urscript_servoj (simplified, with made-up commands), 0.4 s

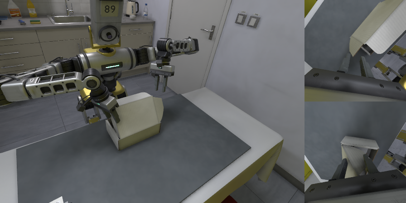R joints 103 50 -87 122 -75 79 -38, 367 -112 914, 7 29 -95, -93 -32 -17, 49. L joints 117 56 -86 129 108 -87 13, 345 152 977, 24 -18 -95, -87 -48 -13, 30. Torso joints 274. Base. Camera 890 -298 1412, -64 48 -59, 55 83 8
right: servoj([1.8048, 0.8809, -1.5255, 2.1329, -1.3056, 1.3798, -0.6565])
right: rq_move(141)
left: servoj([2.0495, 0.9818, -1.4974, 2.2558, 1.8845, -1.5203, 0.2302])
left: rq_move(186)
set_torso([0.274])
set_base([0.000, 0.000, 0.0000])

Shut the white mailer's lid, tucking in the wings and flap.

right: servoj([1.8393, 0.8209, -1.5141, 1.9949, -1.2449, 1.4393, -0.6995])
right: rq_move(142)
left: servoj([2.1238, 0.8999, -1.5294, 2.1793, 1.9185, -1.5984, 0.6022])
set_torso([0.273])
